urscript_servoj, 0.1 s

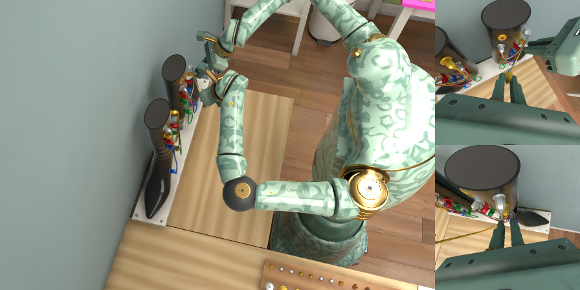R joints 117 40 -112 102 94 -60 63, 595 -151 301, 54 22 -81, 37 -93 0, 13. L joints 97 18 -77 97 97 -91 66, 542 -36 348, 44 -37 -82, -64 -77 0, 12. Torso joints 341. Base. Camera 348 730 1459, 9 -47 -88, -97 -22 2
servoj([2.0486, 0.6944, -1.9603, 1.7783, 1.6428, -1.0449, 1.1020]) # right
rq_move(225) # right
servoj([1.6981, 0.3095, -1.3357, 1.6853, 1.6873, -1.5802, 1.1505]) # left
rq_move(226) # left
set_torso([0.341])
set_base([0.000, 0.000, 0.0000])

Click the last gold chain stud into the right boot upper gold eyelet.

servoj([2.0480, 0.6952, -1.9606, 1.7787, 1.6424, -1.0445, 1.1015]) # right
rq_move(237) # right
rq_move(255) # left
set_base([0.000, 0.000, 0.0001])
